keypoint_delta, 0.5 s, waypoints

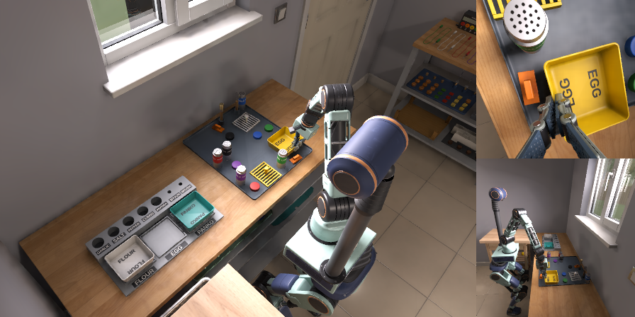R 317 1316 1218, -13 98 13, -70 -18 69, 2. Base. Camera 1364, 3 76 65, 100 -4 0

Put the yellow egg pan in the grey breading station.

R480398480497499503503500497
